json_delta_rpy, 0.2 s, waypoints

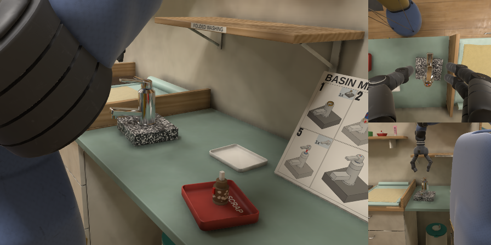R 530 317 280, 0 0 -100, 26 96 0, 74, tips 0 -49 176, 15 48 178, -15 48 178. Camera -50 -581 439, 66 67 -34, 72 -69 3

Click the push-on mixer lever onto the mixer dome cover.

{"arm": {"position": {"x": 2.6, "y": -0.5, "z": -1.2}, "rotation": {"roll": 0.0, "pitch": 0.4, "yaw": 0.0}, "thumb": {"thumb_x": 0.0, "thumb_y": -0.3, "thumb_z": 0.0}, "index": {"index_x": 0.0, "index_y": 0.4, "index_z": 0.0}, "middle": {"middle_x": 0.0, "middle_y": 0.9, "middle_z": -0.1}}}
